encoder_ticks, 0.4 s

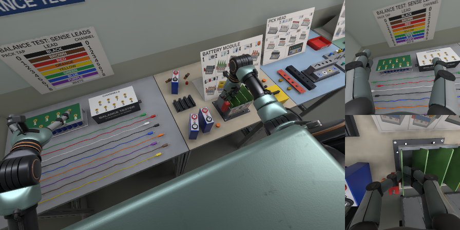R joints 14 37 77 31 -94 82, 475 -504 127, -1 -7 -100, 1 -100 7, 0, tips 0 -8 145, 12 8 146, -12 7 147. L joints -13 17 136 0 -55 92, 530 282 349, 93 4 -37, -5 -97 -25, 126, tips 0 75 145, 12 -74 147, -12 -74 147. Torso joints 935. Base. Camera 115 -27 801, 47 -20 -86, -39 -92 0
2212,2465,2929,2406,977,2977,0,0,-8,145,12,8,146,-12,7,147,1902,2243,3591,2050,1426,3095,126,0,75,145,12,-74,147,-12,-74,147,935,0,0,2048

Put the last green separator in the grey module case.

2212,2464,2929,2406,978,2977,12,0,-16,145,12,15,146,-12,14,146,1902,2243,3591,2050,1426,3096,126,0,75,145,12,-74,147,-12,-74,147,935,0,0,2048
